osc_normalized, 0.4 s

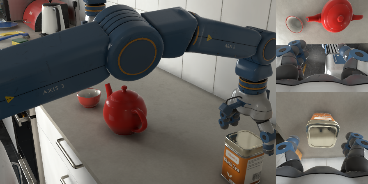R 677 -234 136, 9 1 -100, 9 100 2, 104, tips 0 -64 116, 16 63 117, -15 62 118. L 494 206 248, 0 0 -100, 3 -100 0, 69, tips 0 47 116, 15 -45 117, -15 -45 117. Camera 107 -660 528, 48 78 -40, 85 -52 0

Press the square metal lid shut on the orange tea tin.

[-0.166, -0.141, 0.321, -0.018, 0.070, 0.000, -0.94, 0.000, -0.009, 0.002, 0.000, -0.006, 0.001, 0.000, 0.006, 0.001, 0.000, 0.000, 0.000, 0.000, 0.000, 0.000, -0.21, 0.000, 0.000, 0.000, 0.000, 0.000, 0.000, 0.000, 0.000, 0.000]
